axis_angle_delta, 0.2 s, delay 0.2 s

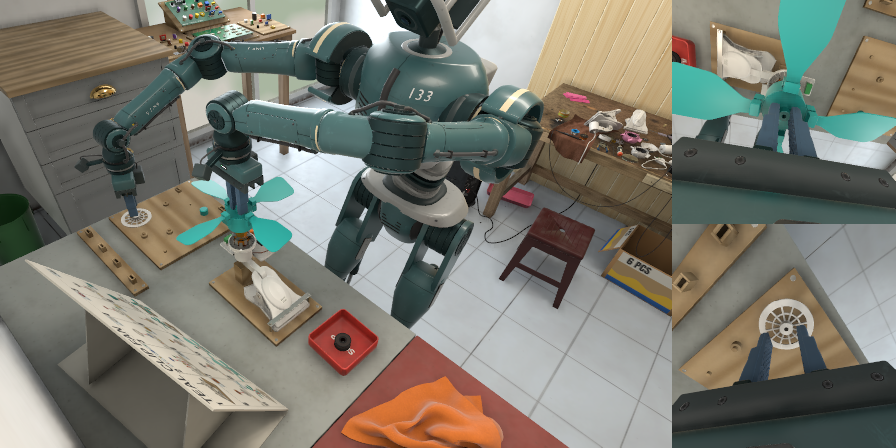R 505 -485 851, 1 1 -100, -42 -91 -1, 32. L 424 -127 1033, 0 0 -100, 2 -100 0, 13. Base. Camera 821 459 1615, -58 -47 -67, -68 73 7

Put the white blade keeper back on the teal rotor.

right position: -0.1 -0.1 -0.7; rotation: -0.35 -0.28 -0.89 0.1
left position: 0.1 0.0 -0.2; rotation: -0.35 -0.74 0.57 0.1; gripper: 0.0
base: 0.0 0.0 0.0
